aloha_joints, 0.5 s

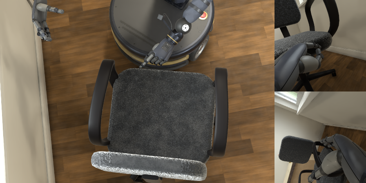R joints 14 24 4 123 -106 66 -97, 501 -126 767, 6 100 6, 92 -3 -39, 96, tips 15 -12 123, 21 106 124, 4 106 125, -13 107 122, -28 104 102. L joints -48 3 -5 115 -55 4 78, 305 147 386, 51 -36 -78, -86 -22 -46, 0, tips 33 -78 95, 30 -110 121, 5 -40 64, -10 -38 59, -22 -37 55. Torso joints 357. Camera 880 701 2254, -22 -26 -94, -58 81 -9
[-0.836, 0.052, -0.089, 2.012, -0.953, 0.070, 1.368, 0.00, 0.033, -0.078, 0.095, 0.030, -0.110, 0.121, 0.005, -0.040, 0.064, -0.010, -0.038, 0.059, -0.022, -0.037, 0.055, 0.253, 0.418, 0.070, 2.154, -1.847, 1.154, -1.693, 1.00, 0.015, -0.012, 0.123, 0.021, 0.106, 0.124, 0.004, 0.106, 0.125, -0.013, 0.107, 0.122, -0.028, 0.104, 0.102, 0.357]

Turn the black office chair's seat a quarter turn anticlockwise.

[-0.663, 0.045, -0.297, 2.028, -0.828, -0.352, 1.434, 0.00, 0.033, -0.078, 0.095, 0.028, -0.114, 0.120, 0.005, -0.040, 0.064, -0.010, -0.038, 0.059, -0.022, -0.037, 0.055, 0.254, 0.418, 0.069, 2.154, -1.847, 1.154, -1.693, 1.00, 0.015, -0.012, 0.123, 0.021, 0.106, 0.124, 0.004, 0.106, 0.125, -0.013, 0.107, 0.122, -0.028, 0.104, 0.102, 0.357]
